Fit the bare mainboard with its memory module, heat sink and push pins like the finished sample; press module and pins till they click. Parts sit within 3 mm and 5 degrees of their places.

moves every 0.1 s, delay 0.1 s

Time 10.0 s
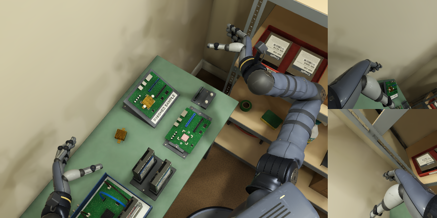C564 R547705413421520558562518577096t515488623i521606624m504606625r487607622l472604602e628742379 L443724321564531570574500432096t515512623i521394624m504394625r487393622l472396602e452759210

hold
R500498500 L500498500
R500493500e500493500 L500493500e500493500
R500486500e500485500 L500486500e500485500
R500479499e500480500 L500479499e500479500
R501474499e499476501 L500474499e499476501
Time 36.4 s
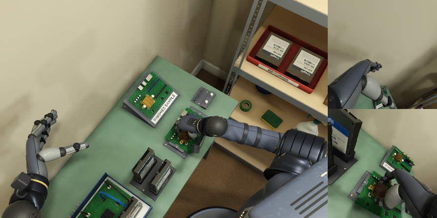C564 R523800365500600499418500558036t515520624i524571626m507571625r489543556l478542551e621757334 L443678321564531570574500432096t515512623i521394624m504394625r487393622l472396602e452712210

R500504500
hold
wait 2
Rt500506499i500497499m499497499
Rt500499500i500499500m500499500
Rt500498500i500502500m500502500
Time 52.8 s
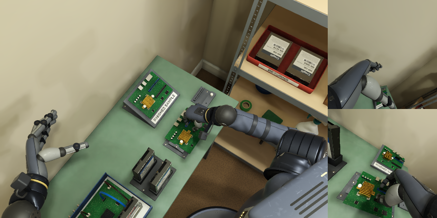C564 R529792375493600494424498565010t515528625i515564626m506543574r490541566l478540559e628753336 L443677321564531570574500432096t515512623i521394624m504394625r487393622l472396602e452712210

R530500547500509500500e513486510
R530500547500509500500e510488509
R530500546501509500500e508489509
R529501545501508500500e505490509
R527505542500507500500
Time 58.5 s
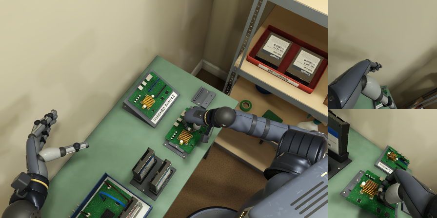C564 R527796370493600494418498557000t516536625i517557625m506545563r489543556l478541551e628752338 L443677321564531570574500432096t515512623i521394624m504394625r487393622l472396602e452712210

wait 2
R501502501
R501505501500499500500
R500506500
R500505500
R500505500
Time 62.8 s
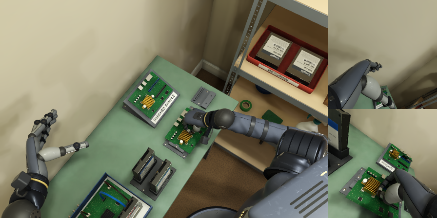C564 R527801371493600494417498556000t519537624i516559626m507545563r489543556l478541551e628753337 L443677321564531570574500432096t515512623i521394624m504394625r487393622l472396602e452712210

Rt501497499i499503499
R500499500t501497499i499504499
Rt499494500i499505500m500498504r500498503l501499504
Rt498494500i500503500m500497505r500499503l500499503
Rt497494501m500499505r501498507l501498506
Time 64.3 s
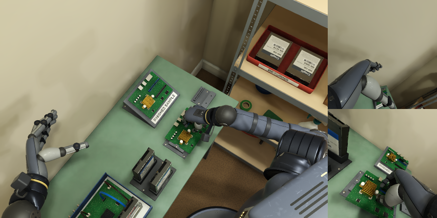C564 R528790371493600494417497556011t515528624i515565626m506544574r490540566l478539559e629750340 L443677321564531570574500432096t515512623i521394624m504394625r487393622l472396602e452712210

R504457500t500496500i500503500
R508464500t500488500i500512500
R511474500t500481500i500519500
R514487500
R516497500
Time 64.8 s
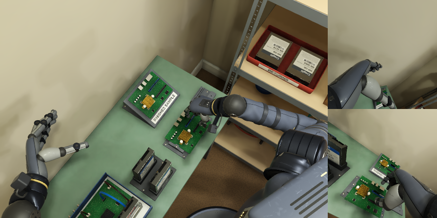C564 R531774371493600494417497556031t515515625i515579626m506543574r490540566l478539559e631746345 L443678321564531570574500432096t515512623i521394624m504394625r487393622l472396602e452712210

R512501500
R506502500
hold
hold
hold
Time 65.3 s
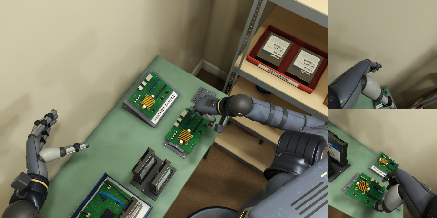C564 R536774371493600494417497556040t515509624i515585626m506543574r490540566l478539559e636744342 L443677321564531570574500432096t515512623i521394624m504394625r487393622l472396602e452712210

hold
hold
hold
hold
hold
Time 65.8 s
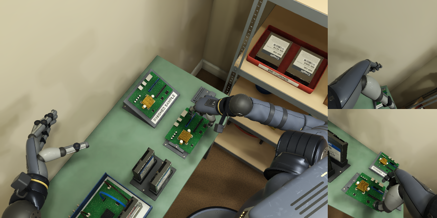C564 R536774371493600494417498556040t515509624i515585626m506543574r490540566l478539559e636744343 L443677321564531570574500432096t515512623i521394624m504394625r487393622l472396602e452712210

hold
hold
hold
hold
hold
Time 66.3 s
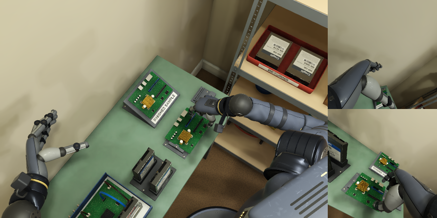C564 R536774371493600494417498556040t515509624i515585626m506543574r490540566l478539559e636744343 L443677321564531570574500432096t515512623i521394624m504394625r487393622l472396602e452712210

done
